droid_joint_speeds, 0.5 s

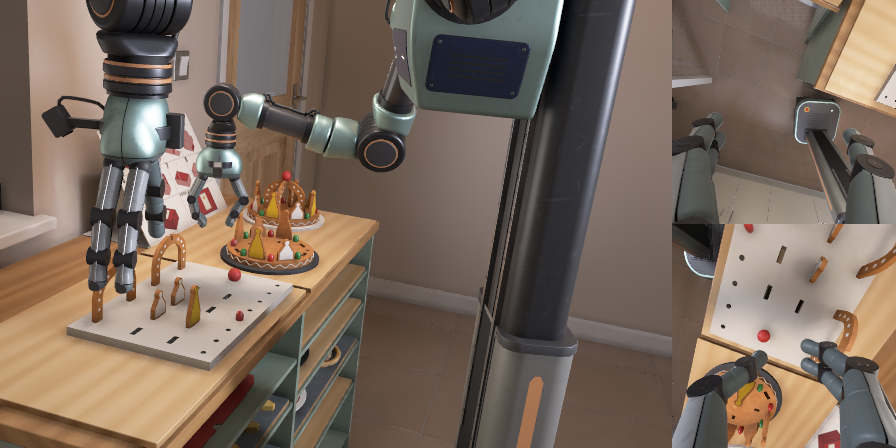R joints 2 23 103 25 -103 -5, 427 -345 165, 0 2 -100, 98 18 0, 36, tips 0 -27 145, 12 26 147, -12 26 147. L joints -33 137 127 -73 37 -47, 387 344 343, 0 0 -100, 0 -100 0, 126, tips 0 75 145, 12 -74 147, -12 -74 147. Torso joints 896. Base. Camera 207 964 573, -2 -96 -29, -100 -1 10

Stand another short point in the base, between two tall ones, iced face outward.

[0.21, -0.68, -0.37, -0.72, 0.12, 0.54, 0.72, 0.000, 0.000, 0.000, 0.000, 0.000, 0.000, 0.000, 0.000, 0.000, 0.00, 0.00, 0.00, 0.00, 0.00, 0.01, 0.00, 0.000, 0.000, 0.000, 0.000, 0.000, 0.000, 0.000, 0.000, 0.000, 0.000, 0.000, 0.000, 0.000]
